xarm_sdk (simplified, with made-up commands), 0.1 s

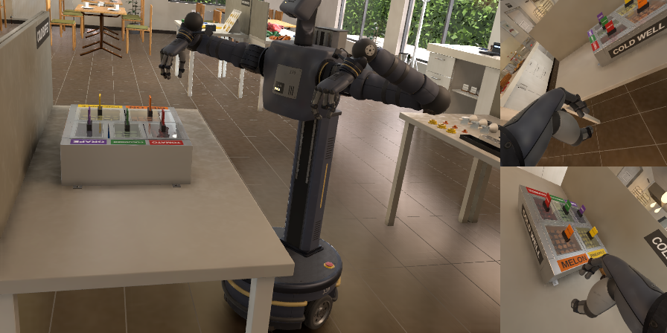R 432 -297 217, 1 0 -100, 99 11 1, 50, tips 15 14 124, 24 79 125, 7 79 125, -10 40 66, -21 39 60. L 370 371 220, 0 -1 -100, -96 26 0, 24, tips 15 -27 124, 23 -67 126, 7 -66 126, -10 -40 66, -21 -39 59. Base. Camera 1603 1252 576, -68 -65 -34, -71 70 9
right.set_servo_cartesian([431.8, -297.2, 217.1, 179.2, 0.1, 96.3])
right.set_gripper_position(440)
right.move_thumb(15.1, 14.2, 124.4)
right.move_index(24.3, 78.6, 125.4)
right.move_middle(6.6, 79.1, 125.4)
right.move_ring(-9.7, 40.3, 65.7)
right.move_little(-21.3, 38.7, 59.6)
left.set_servo_cartesian([370.3, 370.6, 220.2, -179.9, -0.4, -105.2])
left.set_gripper_position(213)
left.move_thumb(14.6, -27.4, 124.4)
left.move_index(23.4, -66.5, 125.6)
left.move_middle(6.7, -66.5, 125.8)
left.move_ring(-9.5, -40.1, 66.2)
left.move_little(-21.0, -39.5, 59.4)
base.move(0.0, 0.0, 0.0)

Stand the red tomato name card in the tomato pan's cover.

right.set_servo_cartesian([394.0, -342.0, 219.0, 179.7, 0.2, 101.8])
right.set_gripper_position(436)
right.move_thumb(15.2, 14.3, 124.4)
right.move_index(24.3, 78.7, 125.4)
right.move_middle(6.6, 79.2, 125.4)
right.move_ring(-9.8, 40.2, 65.8)
right.move_little(-21.1, 38.7, 59.7)
left.set_servo_cartesian([370.4, 370.9, 220.1, -179.9, -0.4, -105.2])
left.set_gripper_position(214)
left.move_thumb(14.7, -26.8, 124.4)
left.move_index(23.4, -66.6, 125.6)
left.move_middle(6.7, -66.9, 125.8)
left.move_little(-21.7, -39.6, 58.8)
